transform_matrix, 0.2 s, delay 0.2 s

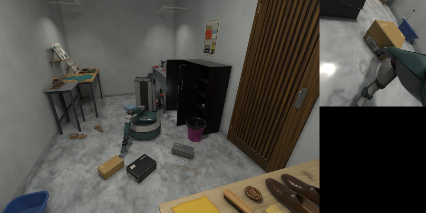R 616 -207 36, -5 2 -100, 93 -37 -6, 96, tips 15 -36 106, 21 130 107, 4 130 108. Base. Camera 2150 330 1460, -91 -3 -41, -3 100 0
matrix: 0.375 0.926 -0.051 0.616 0.927 -0.374 0.022 -0.207 0.002 -0.055 -0.998 0.036; gripper: 0.096; thumb: 0.015 -0.036 0.106; index: 0.021 0.130 0.107; middle: 0.004 0.130 0.108
base: 0.000 0.000 0.000

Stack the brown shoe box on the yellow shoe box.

matrix: 0.383 0.922 -0.051 0.614 0.924 -0.382 0.023 -0.213 0.002 -0.056 -0.998 0.078; middle: 0.004 0.131 0.108
